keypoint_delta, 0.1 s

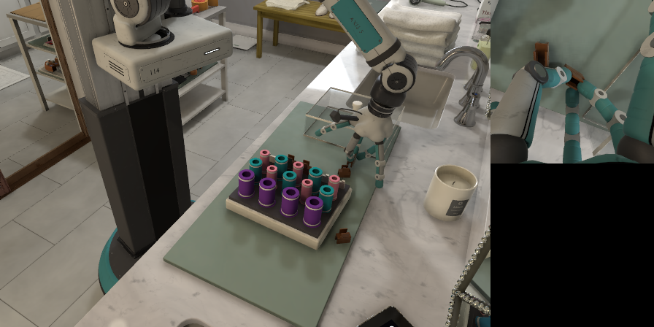R 288 619 812, -18 98 12, 76 7 65, 13, tips 0 -15 146, 105 -34 135, 9 12 145, -8 11 145, -103 -33 137. Base. Camera 672, 0 62 78, 100 0 0

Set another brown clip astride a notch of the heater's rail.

R492474496506501496495499495t500501499i496501503m500499500r500500500l501500500 B500500500
